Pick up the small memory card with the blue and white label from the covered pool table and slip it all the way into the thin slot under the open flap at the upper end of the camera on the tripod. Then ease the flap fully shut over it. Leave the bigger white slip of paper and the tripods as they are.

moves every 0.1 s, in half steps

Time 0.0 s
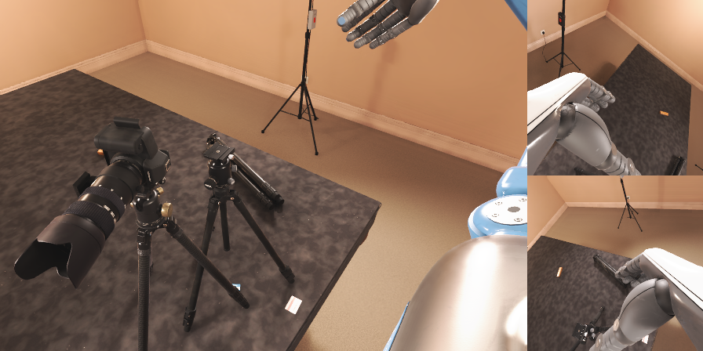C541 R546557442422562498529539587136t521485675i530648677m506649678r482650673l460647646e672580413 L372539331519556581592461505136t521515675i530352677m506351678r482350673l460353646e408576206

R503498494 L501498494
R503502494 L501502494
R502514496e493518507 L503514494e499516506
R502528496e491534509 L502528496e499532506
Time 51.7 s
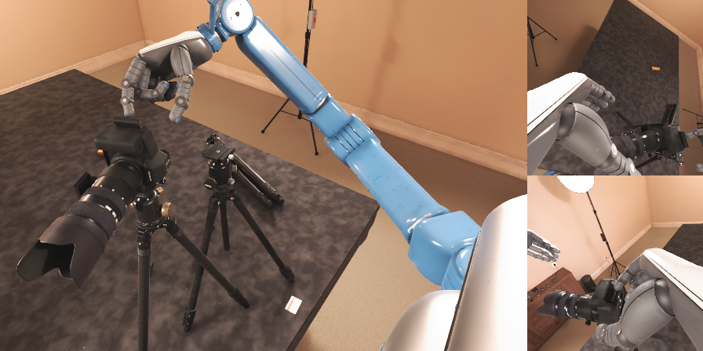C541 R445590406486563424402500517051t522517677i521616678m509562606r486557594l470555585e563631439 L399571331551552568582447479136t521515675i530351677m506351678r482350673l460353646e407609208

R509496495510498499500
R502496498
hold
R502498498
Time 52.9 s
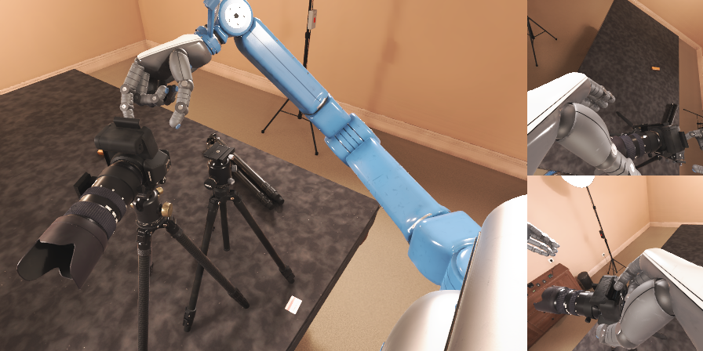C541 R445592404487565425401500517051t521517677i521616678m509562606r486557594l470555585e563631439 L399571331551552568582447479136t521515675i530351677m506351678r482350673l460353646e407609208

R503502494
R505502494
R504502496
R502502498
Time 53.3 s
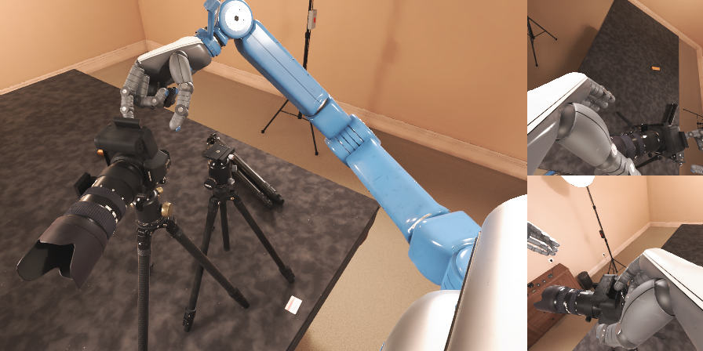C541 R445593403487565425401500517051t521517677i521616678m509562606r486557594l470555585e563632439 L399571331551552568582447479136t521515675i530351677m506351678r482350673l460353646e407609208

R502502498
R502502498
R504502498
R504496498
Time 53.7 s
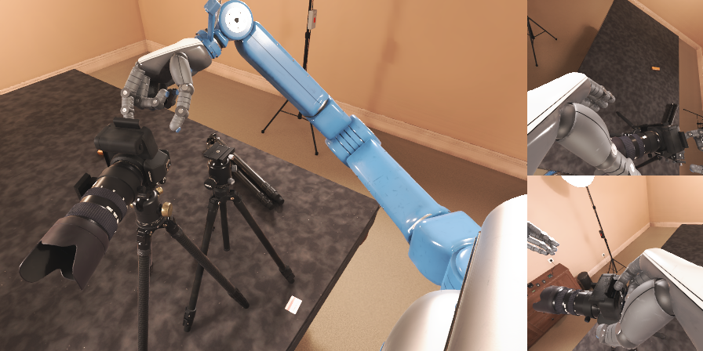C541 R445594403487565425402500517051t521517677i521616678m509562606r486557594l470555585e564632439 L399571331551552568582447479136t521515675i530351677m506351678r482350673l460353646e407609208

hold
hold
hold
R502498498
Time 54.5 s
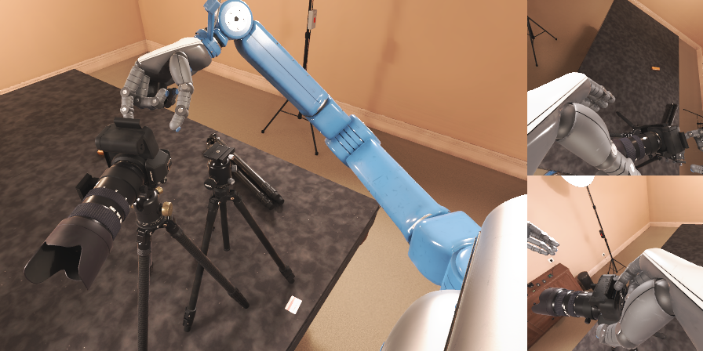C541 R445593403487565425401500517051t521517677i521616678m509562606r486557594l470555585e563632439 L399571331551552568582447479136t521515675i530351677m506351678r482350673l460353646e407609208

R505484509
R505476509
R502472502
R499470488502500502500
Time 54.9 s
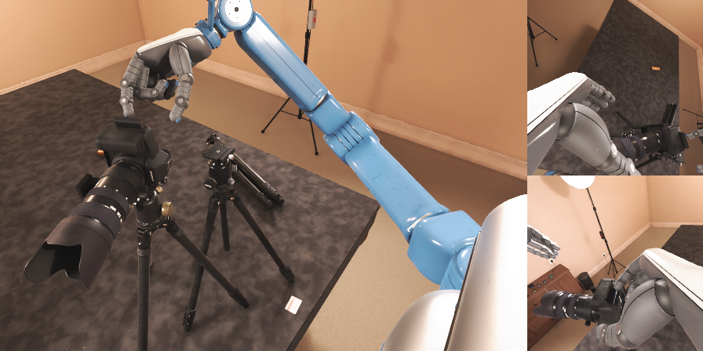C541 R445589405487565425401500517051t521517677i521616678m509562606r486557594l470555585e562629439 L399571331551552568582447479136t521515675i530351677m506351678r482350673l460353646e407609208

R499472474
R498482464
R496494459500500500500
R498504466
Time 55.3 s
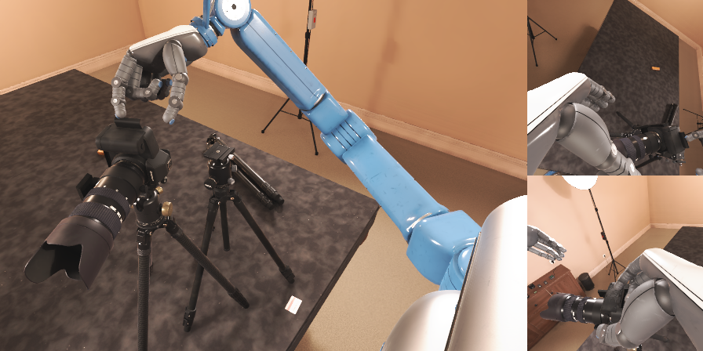C541 R444586397487566426401500517051t521517677i521616678m509562606r486557594l470555585e560628438 L399571330551552568582447479136t521515675i530351677m506351678r482350673l460353646e407609208

R499510474
R501514486
R502516496
R505510509
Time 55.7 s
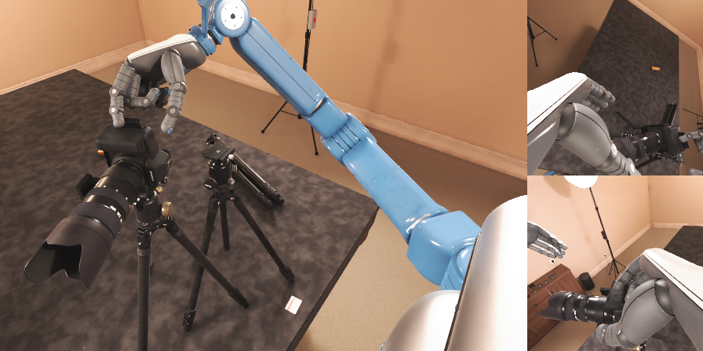C541 R443589395487566426401500517051t521517677i521616678m509562606r486557594l470555585e560630438 L399571330551552568582447479136t521515675i530351677m506351678r482350673l460353646e407609208

R507504513
R507500513
R507500513
R507500513
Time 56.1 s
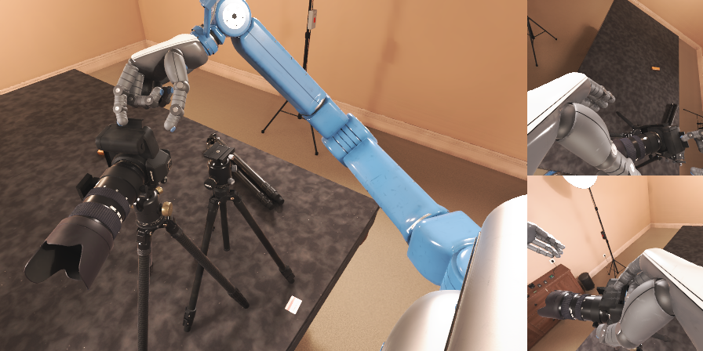C541 R444590399487565425401500517051t521517677i521616678m509562606r486557594l470555585e561631438 L399571330551552569582447479136t521515675i530351677m506351678r482350673l460353646e407609208

R505500513
R505500511
R505502509
R505502507
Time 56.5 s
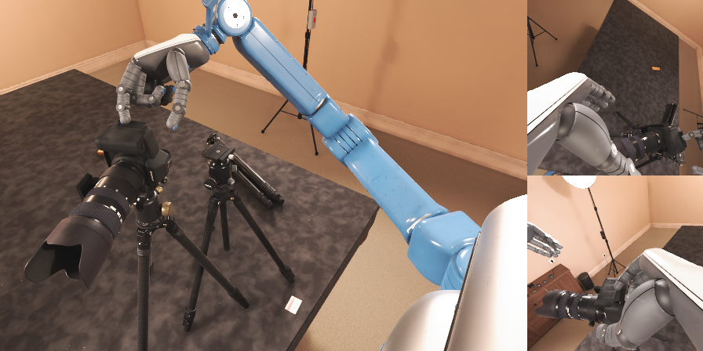C541 R444591401487565425401500517051t521517677i521616678m509562606r486557594l470555585e561631439 L399571331551552569582447479136t521515675i530351677m506351678r482350673l460353646e407609208

R504502504
R504504504
R504504502
R504504502
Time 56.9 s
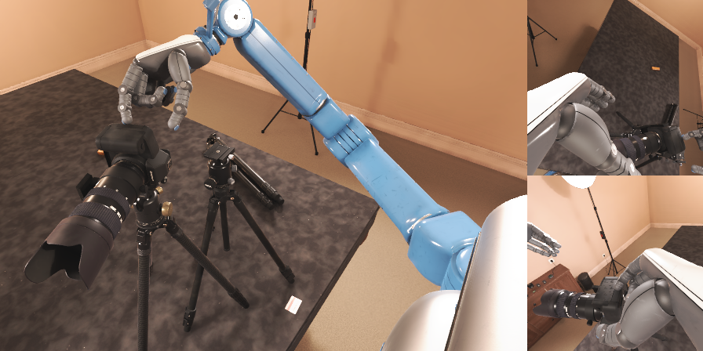C541 R444592402487565425401500517051t521517677i522616678m509562606r486557594l470555585e562632439 L399571330551552569582447479136t521515675i530351677m506351678r482350673l460353646e407609208

hold
R502502498
R502502498
Ri499500501
hold
R502500498t500498500i498501501
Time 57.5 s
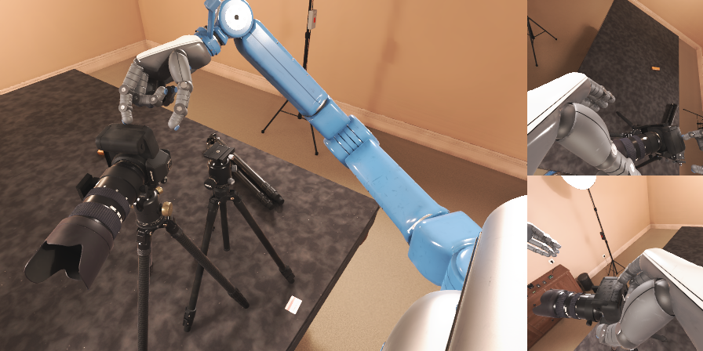C541 R444592402486565425401499517051t521517677i522616679m509562606r486557594l470555585e562632439 L399571330551552568582447479136t521515675i530351677m506351678r482350673l460353646e407609208

R504490500t500495500i498506500
R508478505t500491500i498511499
R511466513500500498500t500491500i500511499
R516458522500500498500t500493500i501506500e488466499
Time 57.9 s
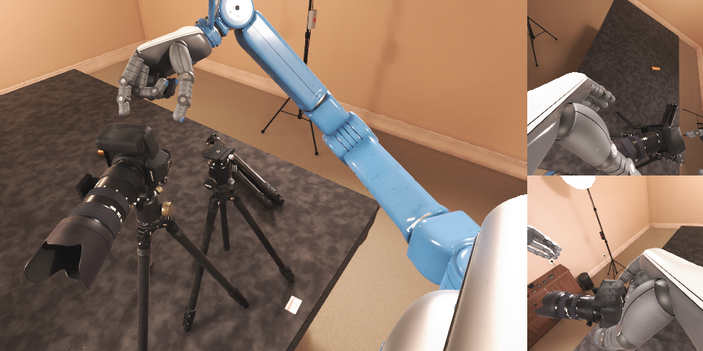C541 R446587405487565425401500517065t521508677i520627678m509562606r486557594l470555585e561629439 L399571331551552568582447479136t521515675i530351677m506351678r482350673l460353646e407609208

R523454535e492462497 Le500500504
R525454545e494464497
R525460545500500500500i500499500
R520466538
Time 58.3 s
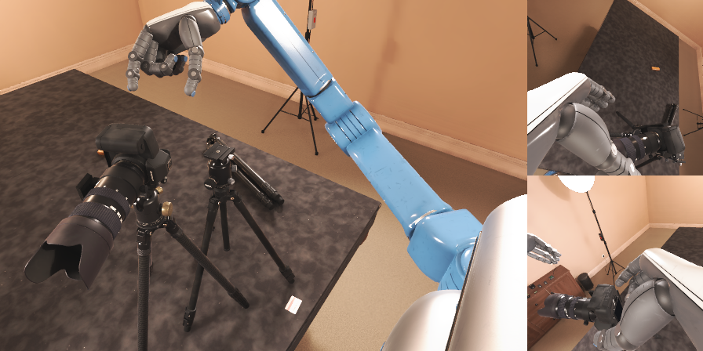C541 R450578413488565425401500517068t521506677i521628678m509562606r486557594l470555585e562622439 L399571330551552569582447479136t521515675i530351677m506351678r482350673l460353646e407608207

R515476532
R512480521
R507490509
hold
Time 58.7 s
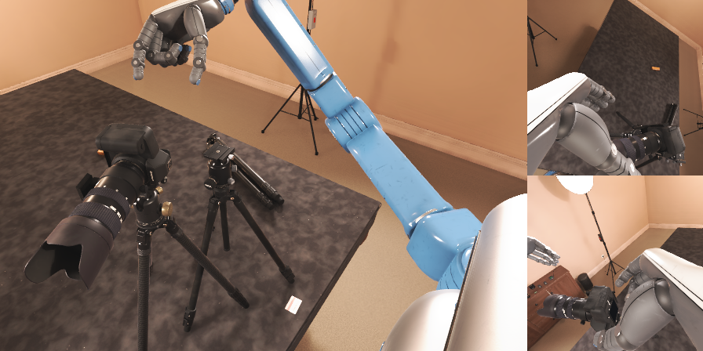C541 R452575419488565425401501517068t521505677i521627678m509562606r486557594l470555585e561619438 L399571331551552568582447479136t521515675i530351677m506351678r482350673l460353646e407608207

hold
hold
hold
hold
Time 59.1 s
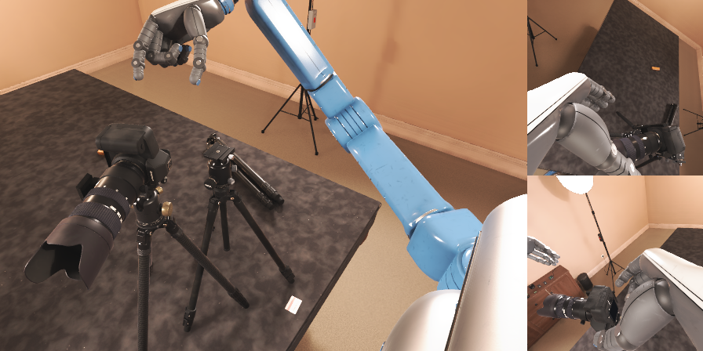C541 R452575419488565425401501517068t521505677i521627678m509562606r486557594l470555585e562619438 L399571331551552568582447479136t521515675i530351677m506351678r482350673l460353646e407608207

hold
hold
hold
hold
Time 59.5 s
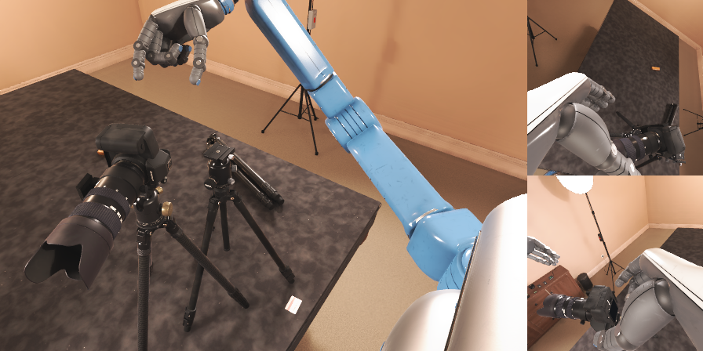C541 R452575419488565425401501517068t521505677i521627678m509562606r486557594l470555585e562619438 L399571331551552568582447479136t521515675i530351677m506351678r482350673l460353646e407608207

done
